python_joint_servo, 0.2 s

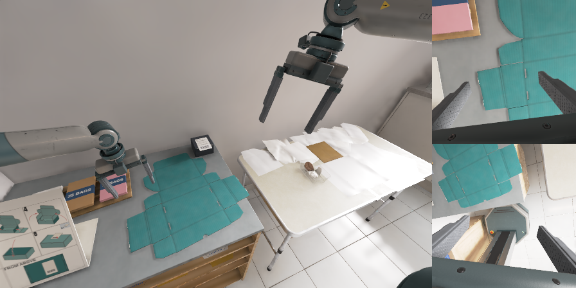R joints 141 59 -122 110 -50 87 -119, 483 -311 473, -6 26 -96, -28 -93 -23, 128. L joints 95 37 -108 99 92 -71 74, 624 187 170, 2 -6 -100, 23 -97 6, 128. Torso joints 785. Base. Camera 139 -22 722, 76 -19 -63, -25 -97 0
right.servo_j([2.467, 1.031, -2.126, 1.921, -0.868, 1.510, -2.077])
right.gripper.move(0.128)
left.servo_j([1.651, 0.646, -1.883, 1.729, 1.606, -1.236, 1.297])
left.gripper.move(0.128)
torso.move(0.785)
base.move(0.000, 0.000, 0.000)

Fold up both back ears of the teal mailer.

right.servo_j([2.377, 1.013, -2.110, 1.895, -0.733, 1.337, -1.872])
base.move(0.000, 0.000, -0.001)
